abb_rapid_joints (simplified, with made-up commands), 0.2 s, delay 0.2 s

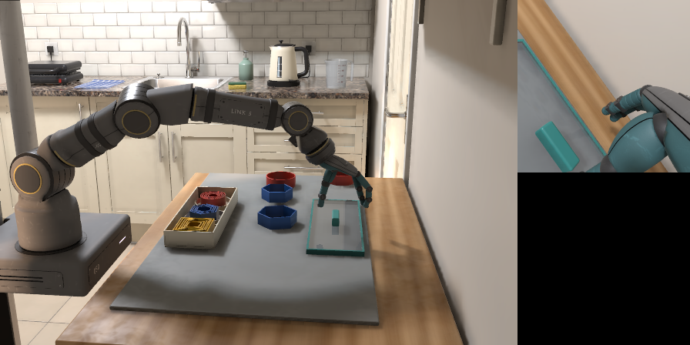R joints 7 52 26 52 -23 43 3, 692 81 73, 0 0 -100, 98 19 0, 81, tips 13 -8 104, 18 86 105, 3 88 105. Torso joints 487. Base. Camera 662 -1098 487, -12 95 -28, 99 12 -1
MoveAbsJ [7.0,52.2,26.0,51.6,-22.7,42.9,3.3], v10, fine, tool0;
g_MoveTo 80.6;
Set_thumb [13.0,-8.3,103.5];
Set_index [17.8,85.7,105.4];
Set_middle [3.3,87.6,105.3];
Set_torso [487.0];
Set_base [0.0,0.0,0.0];

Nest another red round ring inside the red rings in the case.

MoveAbsJ [7.0,52.0,26.0,51.9,-22.7,42.8,3.4], v400, fine, tool0;
Set_thumb [13.0,-8.4,103.5];
Set_index [17.8,87.3,105.5];
Set_middle [3.4,87.2,105.2];
Set_base [1.3,121.3,0.0];
